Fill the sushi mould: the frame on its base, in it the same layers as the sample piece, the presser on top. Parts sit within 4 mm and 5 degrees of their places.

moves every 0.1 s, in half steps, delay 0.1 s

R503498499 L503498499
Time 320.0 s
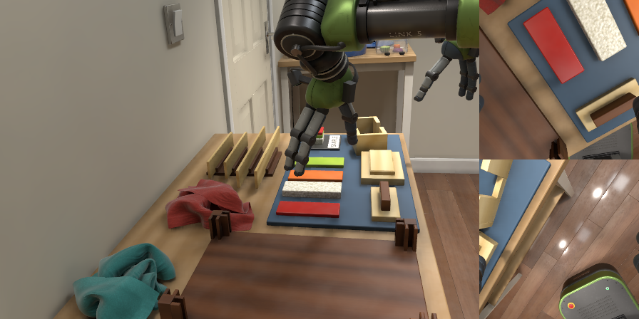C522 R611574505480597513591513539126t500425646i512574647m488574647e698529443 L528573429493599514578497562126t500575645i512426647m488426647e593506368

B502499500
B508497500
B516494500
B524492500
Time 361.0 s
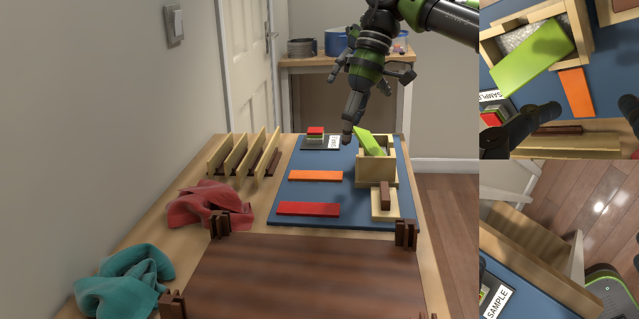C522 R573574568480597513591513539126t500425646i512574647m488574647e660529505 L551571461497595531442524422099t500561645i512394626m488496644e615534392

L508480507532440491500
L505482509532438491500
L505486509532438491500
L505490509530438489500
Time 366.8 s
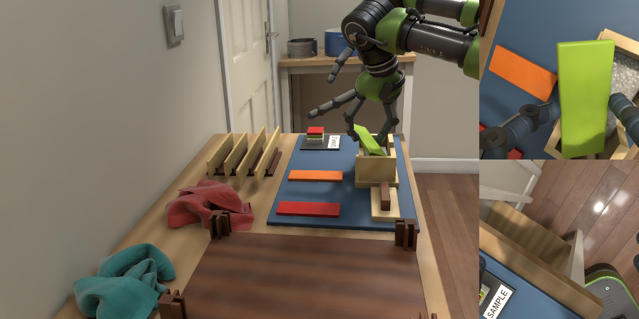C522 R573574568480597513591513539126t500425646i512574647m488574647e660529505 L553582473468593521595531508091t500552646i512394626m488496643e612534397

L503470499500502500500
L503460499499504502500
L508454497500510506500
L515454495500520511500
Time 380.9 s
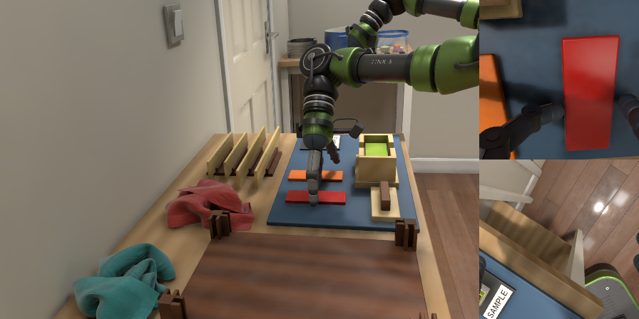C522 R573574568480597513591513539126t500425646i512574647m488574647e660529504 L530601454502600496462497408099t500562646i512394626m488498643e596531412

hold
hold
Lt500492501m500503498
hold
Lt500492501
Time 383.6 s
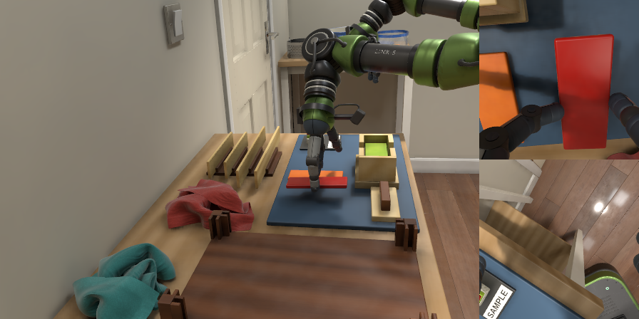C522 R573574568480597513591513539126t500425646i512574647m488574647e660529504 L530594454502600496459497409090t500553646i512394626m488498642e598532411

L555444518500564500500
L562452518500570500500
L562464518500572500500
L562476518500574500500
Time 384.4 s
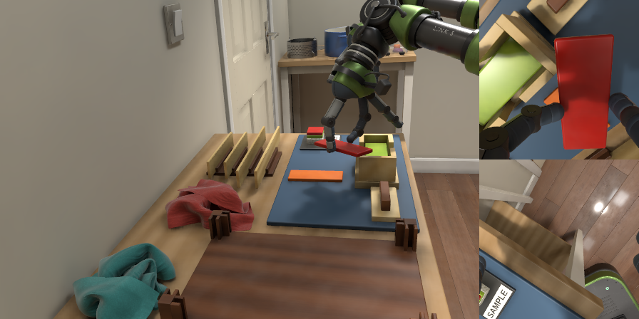C522 R573574568480597513591513539126t500425646i512574647m488574647e660529505 L549580461498600495407497463090t500553646i512394626m488498642e612534397

L561498520501574498500
L562498518501572498500
L560500518503570499500
L557500519502566501500
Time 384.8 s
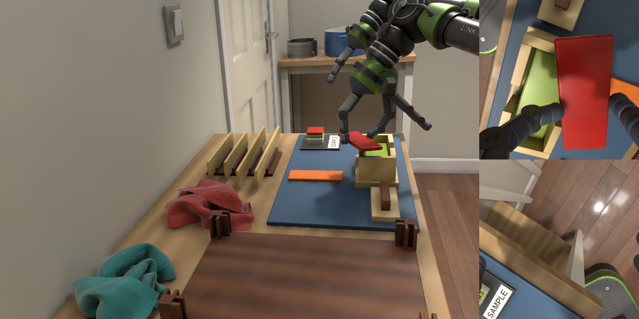C522 R573574568480597513591513539126t500425646i512574647m488574647e660529505 L557580464497600496400497499090t500553646i512394626m488498642e616534389

L546500514502554501500
L535498510500540500500
L519498506
L510498502501510498500
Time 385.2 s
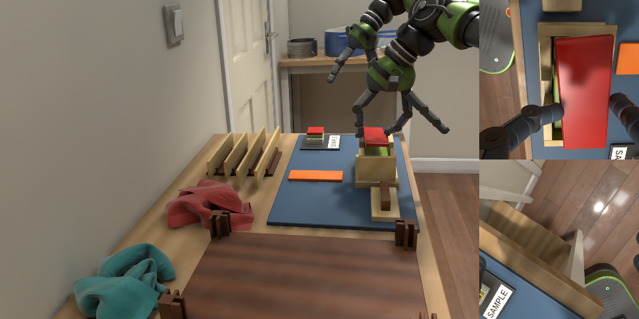C522 R573574568480597513591513539126t500425646i512574647m488574647e660529505 L567580467495600497407497536090t500553646i512394626m488498642e618533383

hold
hold
hold
L501502498502500501500
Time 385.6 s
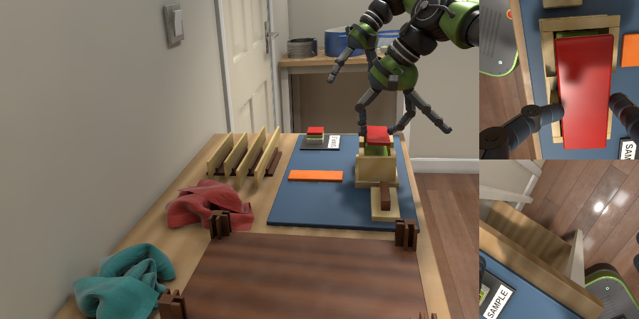C522 R573574568480597513591513539126t500425646i512574647m488574647e660529505 L568580468496600498409497540090t500553646i512394626m488498642e618533382

L501504498
L500508496
L500512496500502500500
L499522497
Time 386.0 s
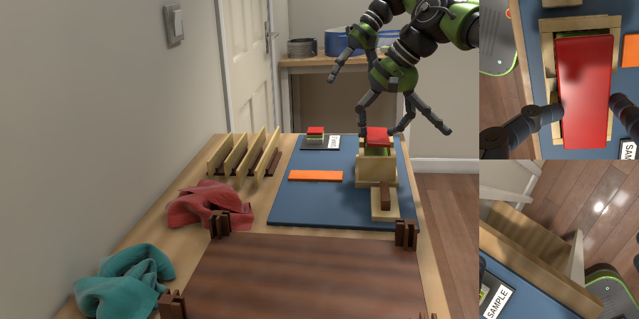C522 R573574568480597513591513539126t500425646i512574647m488574647e660529505 L568581468496600498409497540090t500553646i512394626m488498642e618533382

L501532498
L501536498
L501536498
L501526498502500501500
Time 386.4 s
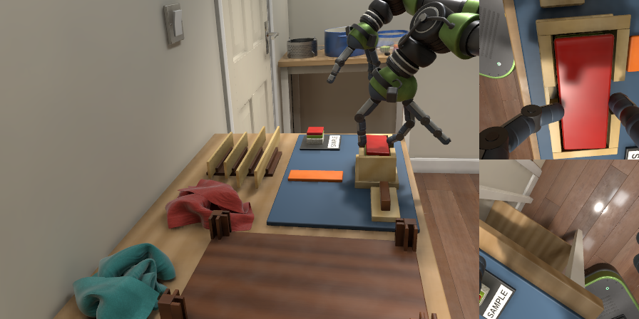C522 R573574568480597513591513539126t500425646i512574647m488574647e660529505 L567586468496600498409497541090t500553646i512394626m488498642e618533381

L501516498
hold
hold
Lm500504498
Lm500505498
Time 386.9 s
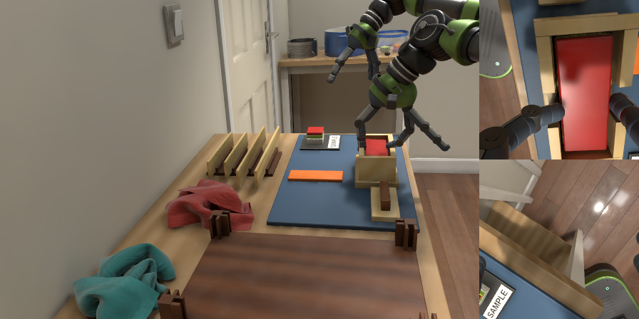C522 R573574568480597513591513539126t500425646i512574647m488574647e660529505 L567589468496600499409497541090t500553646i512394626m488498641e618533381

hold
Lm500505497
Lt500505500m500495503
Lt500506500
Lt500506499
Lt500505499m500495502
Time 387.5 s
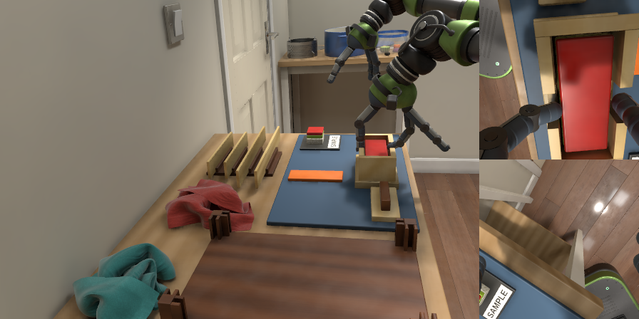C522 R573574568480597513591513539126t500425646i512574647m488574647e660529505 L567589468496600499409497541096t500557646i512394626m488495643e618533381

L503500499m500496502
Lm500498502
Lm500499501
Lt500501500m500499501
hold
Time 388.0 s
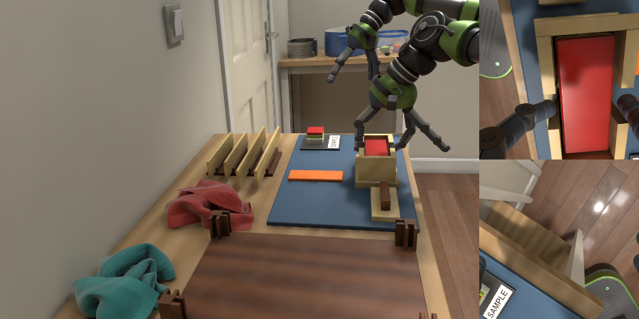C522 R573574568480597513591513539126t500425646i512574647m488574647e660529505 L567589468496600499409497541102t500561646i512394626m488491646e618533381

hold
L501486498
L501472498
L501458498
L501452498
L501462498
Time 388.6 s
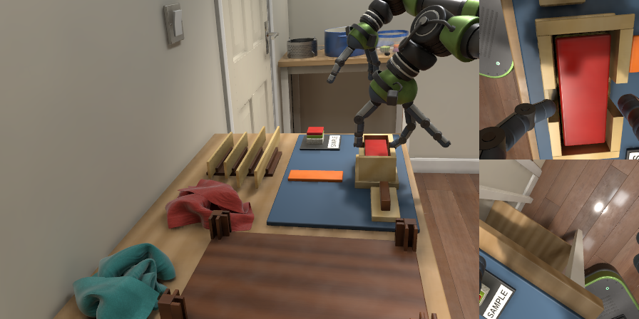C522 R573574568480597513591513539126t500425646i512574647m488574647e660529505 L567587468496600499409497541102t500562646i512394626m488490646e618533381

hold
hold
hold
hold
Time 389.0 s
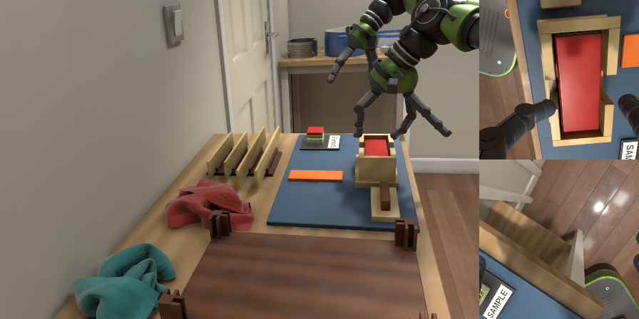C522 R573574568480597513591513539126t500425646i512574647m488574647e660529505 L567581468496600499409497541102t500562646i512394626m488490646e618533381

L497500486502498501500t500496500i500526518m500483501
L491500468506496500500t500488500i500544521m500479500
L481500439513492499500t500488500m500481500
L473498412520488497500t500488500
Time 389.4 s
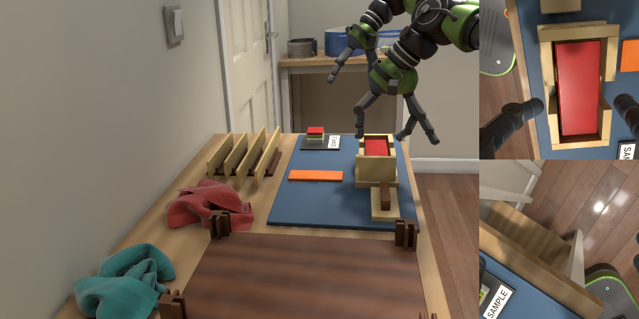C522 R573574568480597513591513539126t500425646i512574647m488574647e660529505 L566581465496600500408496540088t500555646i512423646m488476647e619533380

L466500392525484497500t500488500i500510499
L463502382527482496500t500488500i500511500
L464512386527482496500t500488500i500511500
L466522396525484497500t500490500i500512500
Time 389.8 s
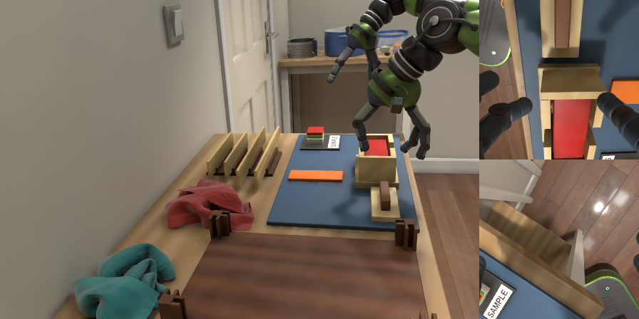C522 R573574567480597513591513539126t500425646i512574647m488574647e660529505 L561582448498599514405494531067t500541646i512443647m488469647e632528370

L474526419520488499500t500495500i500511500
L481526441514490501500t500496500i500512500
L490518466i500512500
Li500512500
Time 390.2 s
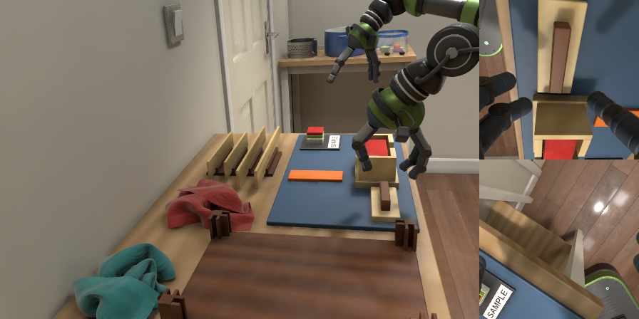C522 R573574568480597513591513539126t500425646i512574647m488574647e660529505 L556586436498597525403492524053t500533646i512457647m488469647e648524374

Lt500498500i500500499m500501500
Lt500495499i500501500m500504499
Lt500500499i500504500m500499500
Lt500501500i500505500m500499500
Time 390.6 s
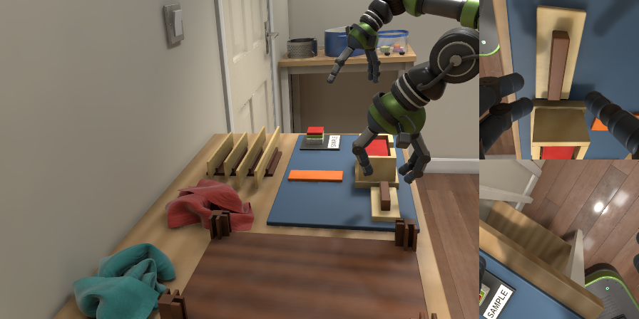C522 R573574568480597513591513539126t500425646i512574647m488574647e660529505 L556587435497597525403491523048t500531646i512462646m488470647e650524375

L501504498t500496500i500512500m500504500
L501512498t500496500i500512500m500505500
L501528496t500495500i500511500
L501546496t500496500i500505500m500505500
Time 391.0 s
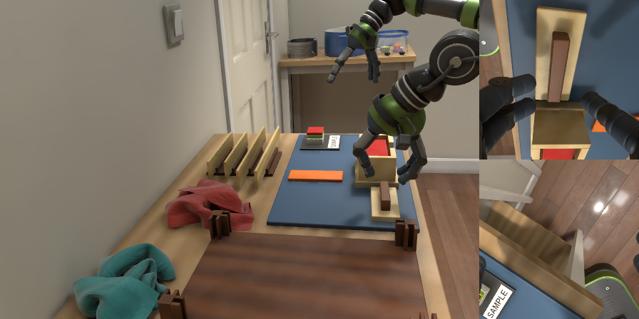C522 R573574568480597513591513539126t500425646i512574647m488574647e660529505 L556587435497597525403491523039t500528645i512472647m488473647e650524375

L501552498m500502500
L501546498t500489497i500507498m500509498
L501530498t500498500i500503500m500502500
Lt500492497i500508498m500507498
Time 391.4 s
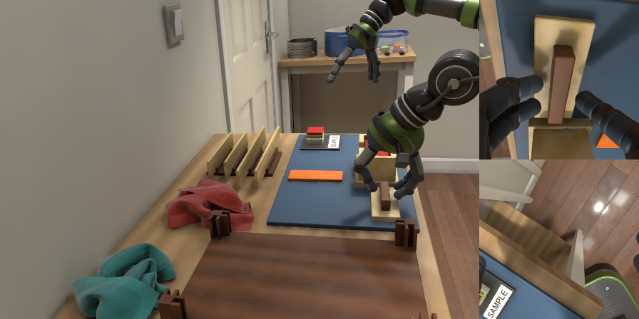C522 R573574568480597513591513539126t500425646i512574647m488574647e660529505 L556595435497597525403491523028t500523645i512478646m488477646e649525376

Lt500504502i500497501m500498501
Li500497501
hold
hold
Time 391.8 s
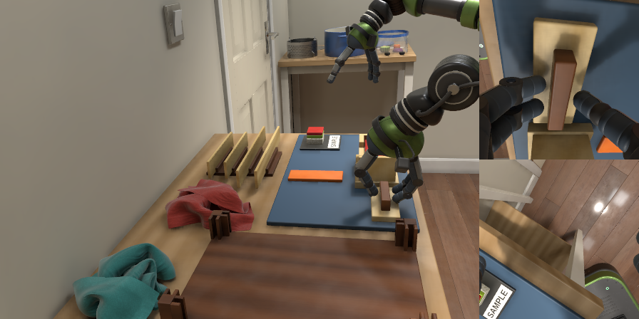C522 R573574568480597513591513539126t500425646i512574647m488574647e660529505 L556597434497597525403491523026t500522645i512479646m488479646e649525376

Lt500495500i500505500m500504500
hold
Lt500494500i500505500m500505500
Lt500495500i500505500m500505500
Lt500495500i500505500m500505500
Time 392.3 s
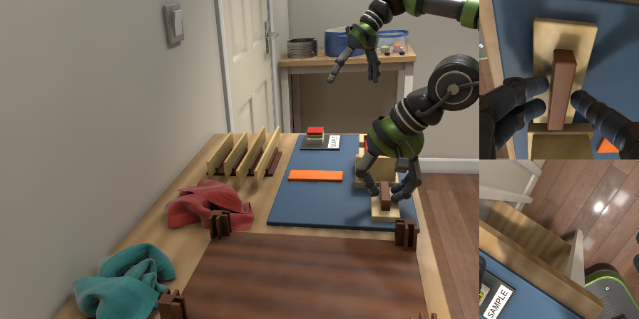C522 R573574568480597513591513539126t500425646i512574647m488574647e660529505 L556597434497597525403491523018t500518646i512483647m488482646e649525376

Lt500499500i500501500m500501500
Lt500495498i500504499m500503499
Lt500490495i500507496m500506497
L501498498t500488495i500509496m500508497
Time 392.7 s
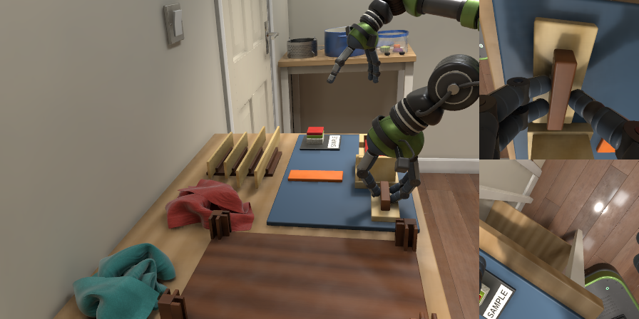C522 R573574568480597513591513539126t500425646i512574647m488574647e660529505 L556597434497597525403491523014t500516646i512485647m488485647e649525376

L501492498t500489495i500509496m500508497
L501476498t500489496i500510497m500509497
L503456499
L503434499
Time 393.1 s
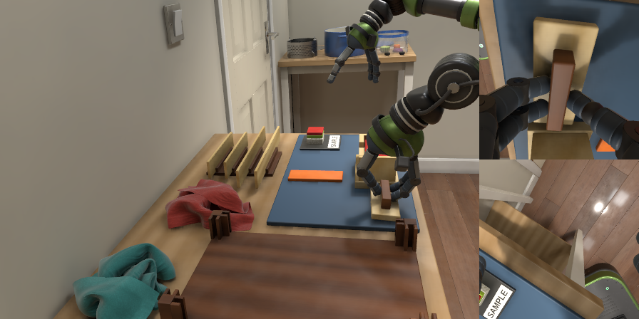C522 R573574568480597513591513539126t500425646i512574647m488574647e660529505 L556596434497597525403491523011t500514644i512486646m488485646e649525376

L503416499
L502410505
L502414516
L508432540
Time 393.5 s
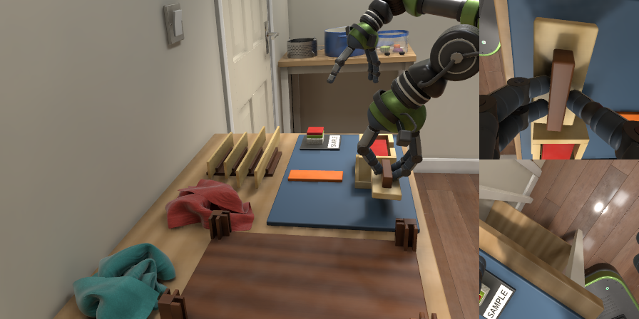C522 R573574568480597513591513539126t500425646i512574647m488574647e660529505 L556584435497597525403491523011t500514645i512486647m488485646e650524375

L513454570
L518476595
L521492614
L523502621501500498500i500511496m500510497
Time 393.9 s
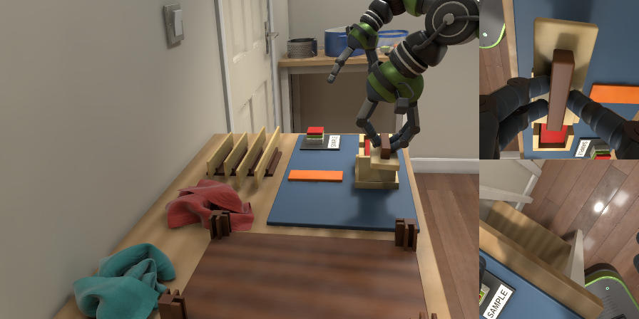C522 R573574568480597513591513539126t500425646i512574647m488574647e660529505 L557575444497597525403491523011t500514645i512486647m488485646e643526371

L524504622
L522504606
L518504583
L513502553
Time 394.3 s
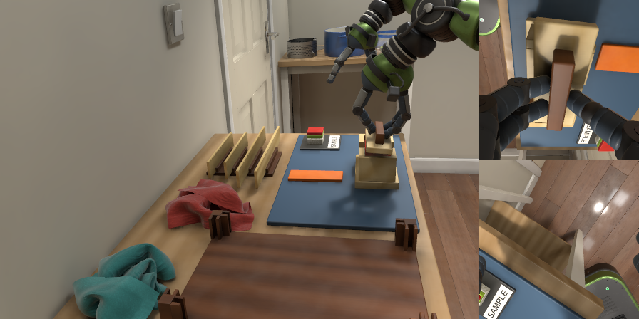C522 R573574568480597513591513539126t500425646i512574647m488574647e660529505 L561575463498597525403492523011t500514645i512486647m488485646e627530374

L509500527
hold
hold
hold
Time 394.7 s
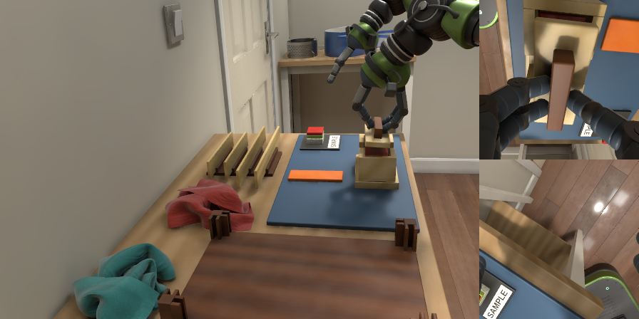C522 R573574568480597513591513539126t500425646i512574647m488574647e660529505 L562576470498597525403492523011t500514645i512486647m488485646e623532377

L500500500501502498500
L498502499500502496500
L498506499499502491500
L496510499498502488500
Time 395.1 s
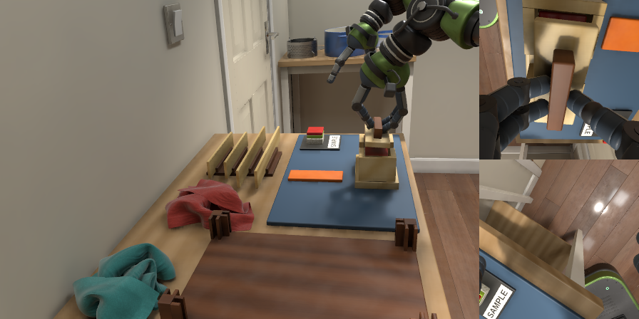C522 R573574568480597513591513539126t500425646i512574647m488574647e660529505 L562576471499597525403493524011t500514645i512486647m488485646e623532378

L498518499
L499524497499500493500
L501524498
L501522498501500498500
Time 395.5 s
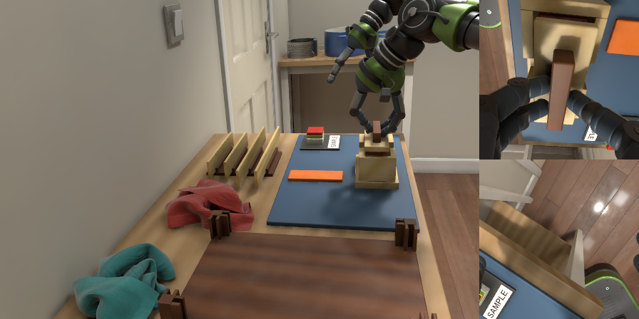C522 R573574568480597513591513539126t500425646i512574647m488574647e660529505 L562579471504597524403498525011t500514645i512486647m488485646e623532380

L501516498
L501512498
hold
hold
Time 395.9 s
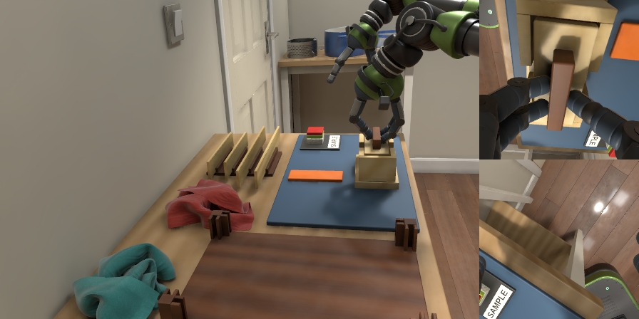C522 R573574568480597513591513539126t500425646i512574647m488574647e660529505 L562582471505597525403499525011t500514645i512486647m488485646e623532380

hold
Lt500495498i500506498m500505498
Lt500499500i500501500m500501500
Lt500502500i500498500m500498500
L503500499t500503500i500497500m500497500
Lt500504500i500496500m500496500
Lt500508500i500492500m500492500
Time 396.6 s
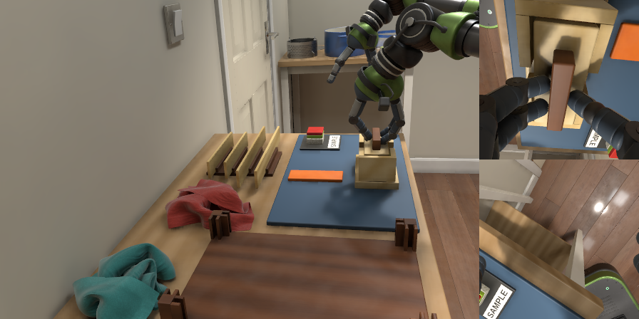C522 R573574568480597513591513539126t500425646i512574647m488574647e660529505 L562582471505597525403499524014t500516645i512484647m488484647e623532380

Lt500516500i500485500m500485500
Lt500520501i500481500m500481500
hold
Lt500509500
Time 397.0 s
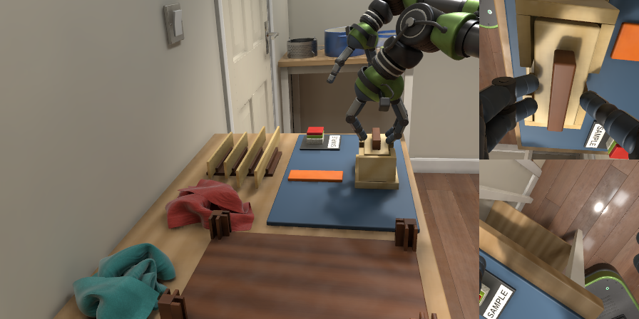C522 R573574568480597513591513539126t500425646i512574647m488574647e660529505 L562582471505597525403499524042t500530645i512471647m488471647e623532380

hold
hold
L501492498
L501482498
